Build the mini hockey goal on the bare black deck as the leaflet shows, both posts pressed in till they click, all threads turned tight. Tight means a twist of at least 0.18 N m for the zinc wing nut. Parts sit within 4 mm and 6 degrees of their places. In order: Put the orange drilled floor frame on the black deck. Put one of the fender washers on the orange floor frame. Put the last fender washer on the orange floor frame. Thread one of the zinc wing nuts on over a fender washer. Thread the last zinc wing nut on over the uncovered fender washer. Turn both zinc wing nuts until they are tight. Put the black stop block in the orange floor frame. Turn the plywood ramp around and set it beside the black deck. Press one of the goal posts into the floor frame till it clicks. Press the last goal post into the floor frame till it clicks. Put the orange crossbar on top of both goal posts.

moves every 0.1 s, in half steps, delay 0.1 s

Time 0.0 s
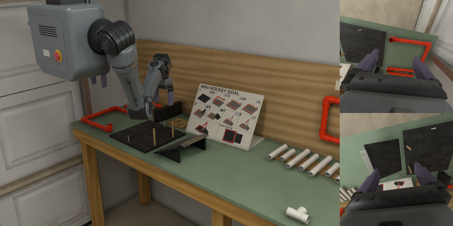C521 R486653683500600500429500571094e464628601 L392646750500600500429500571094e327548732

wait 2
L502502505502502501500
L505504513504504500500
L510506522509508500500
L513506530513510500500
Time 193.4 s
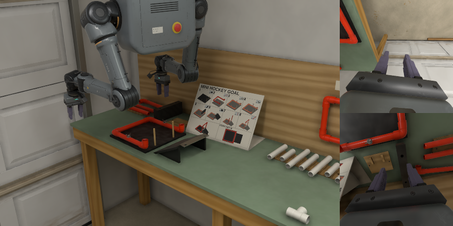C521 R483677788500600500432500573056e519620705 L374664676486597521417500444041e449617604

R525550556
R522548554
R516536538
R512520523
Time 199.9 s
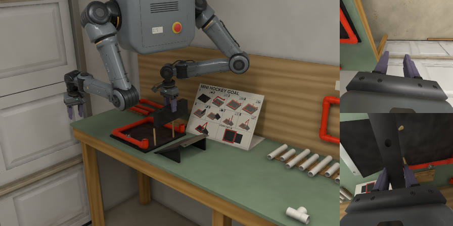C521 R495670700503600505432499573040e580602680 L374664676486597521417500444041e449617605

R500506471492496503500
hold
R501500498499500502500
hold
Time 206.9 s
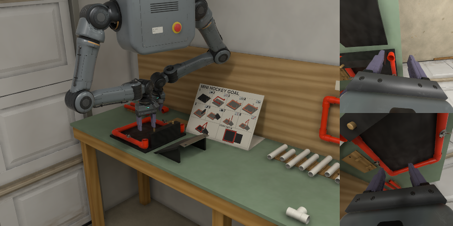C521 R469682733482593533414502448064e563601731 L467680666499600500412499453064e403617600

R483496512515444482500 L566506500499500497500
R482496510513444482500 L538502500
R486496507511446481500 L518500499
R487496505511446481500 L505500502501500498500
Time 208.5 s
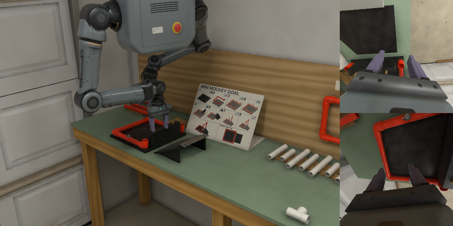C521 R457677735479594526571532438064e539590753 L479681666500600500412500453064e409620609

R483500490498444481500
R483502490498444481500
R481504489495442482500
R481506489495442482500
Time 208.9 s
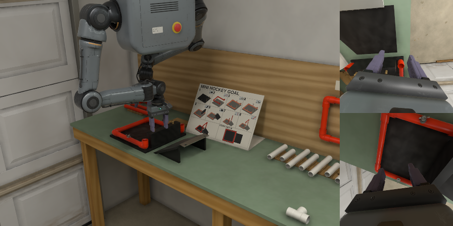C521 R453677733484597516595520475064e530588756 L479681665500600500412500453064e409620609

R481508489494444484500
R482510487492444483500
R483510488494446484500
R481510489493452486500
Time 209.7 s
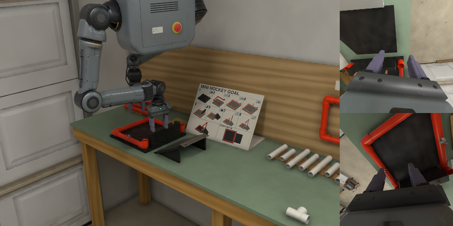C521 R446681728499600500590501543064e509584757 L479681666500600500412500453064e409620609

hold
hold
hold
hold
hold
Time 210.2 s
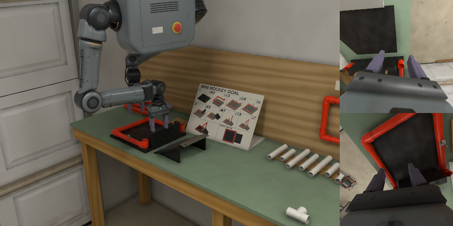C521 R445681728500600500588500548064e507583757 L479681665500600500412500453064e409620609

B500500498
B500501493
B500501485
B500502477
B499503470
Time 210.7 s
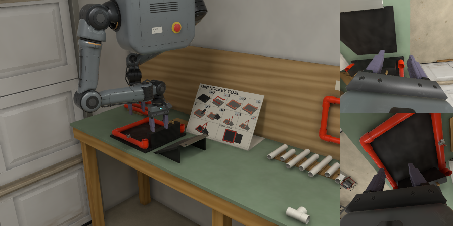C521 R447681729500600500589500545064e510583756 L479681665500600500411500455064e408620611

B499504463
B500504456
B500504450
B500505444
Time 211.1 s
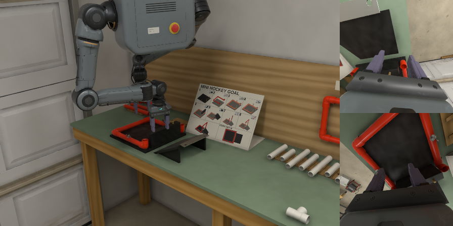C521 R455681731500600500594500535064e520583751 L481681664500600500406500465064e403620618

B500506438
B500506433
B500506429
B500507426
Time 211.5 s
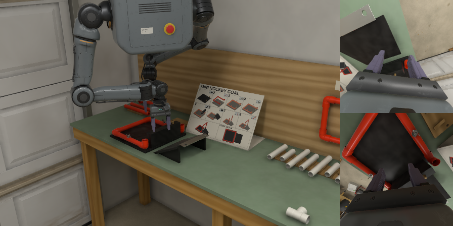C521 R470681733500600500599500517064e538583740 L482681663500600500401500483064e397620632

B499507423
B499507420
B500508419
B500508419
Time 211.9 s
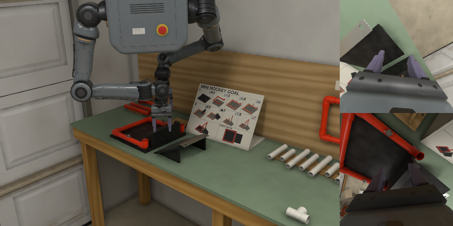C521 R488681731500600500600500493064e556583723 L484681660500600500400500507064e394620650

B500507419
B500507419
B500507421
B500507423
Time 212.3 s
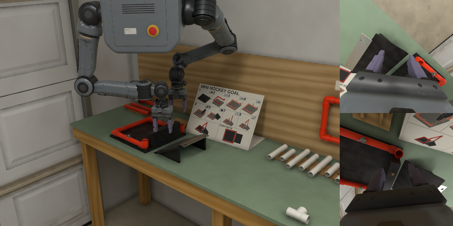C521 R507681725500600500595500469064e570583700 L485681657500600500405500531064e395620670

B500507426
B500507430
B499506435
B499505439
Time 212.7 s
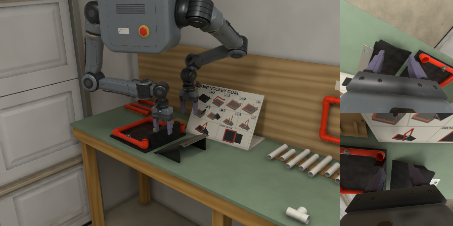C521 R522681716500600500585500448064e577583676 L484681655500600500415500552064e400620688

B500505445
B500505451
B500504457
B500503464
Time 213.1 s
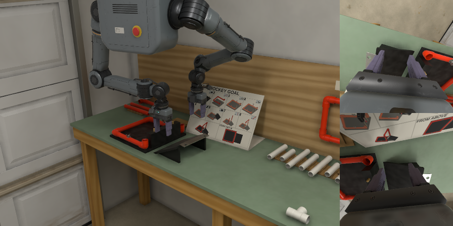C521 R531681706500600500575500434064e579583658 L484681653500600500425500566064e407620699

B500503471
B500502479
B500501486
hold
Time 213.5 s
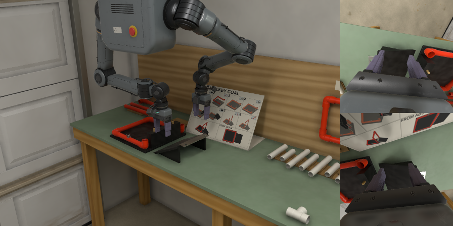C521 R535681701500600500568500427064e579583648 L484681652500600500432500573064e411620705

hold
hold
hold
R500514500 L500512500
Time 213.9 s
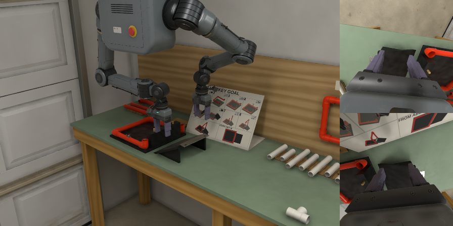C521 R536681700500600500568500426064e579583647 L484681652500600500432500574064e412620706

R500530500 L500530500
R498550499 L498550499
R500564500 L498564499
R500556500 L498554499
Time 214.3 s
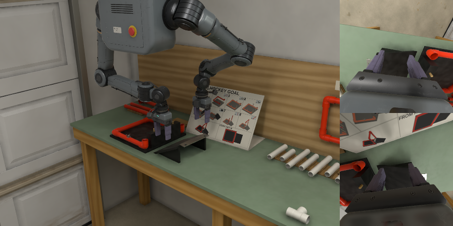C521 R536687700500600500568500426064e577586647 L484688652500600500432500574064e411620704

R500536500 L500536500
R499516502 L502516501
L500504500
hold
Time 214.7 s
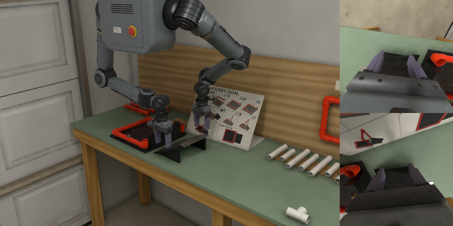C521 R536696700500600500568500426064e573590647 L484696652500600500432500574064e411620702

L500500500
hold
hold
R499510497 L500512500
R495524496 L500524500
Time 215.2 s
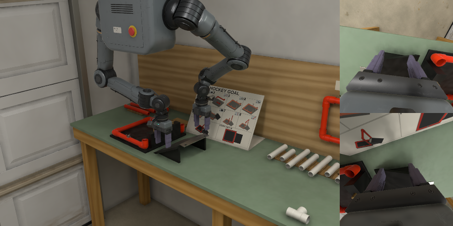C521 R536696700500600500568500426064e574590647 L484697652500600500432500574064e411620702

R492542494 L500540500
R492556494 L501556503
R492560494 L503560503
R495556496 L504554502
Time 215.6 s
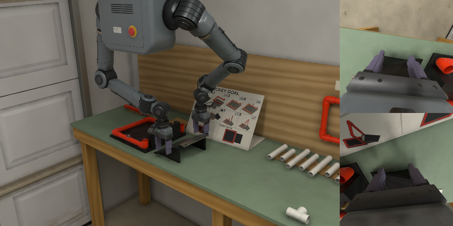C521 R534707699500600500568500426064e570593648 L484707652500600500432500574064e412621699

R495540496 L505540504
R494522493 L506522507
R493508492 L507508508
R490502493 L509502509
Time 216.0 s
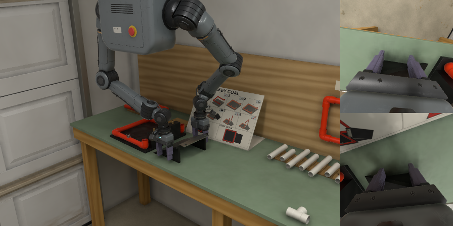C521 R533714697500600500568500426064e565597648 L485714653500600500432500574064e415621696

R489500491 L511500509
R485500489 L514500513
R483500488 L516500514
R481502485 L518500515
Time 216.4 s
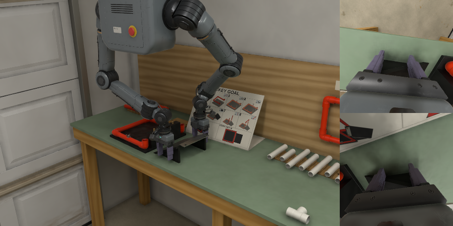C521 R533714697501600500568500427064e565597648 L485714653500600500433500575064e415621696

hold
hold
R480492486 L518492517
R480482486 L517480516
R482464485 L518460517
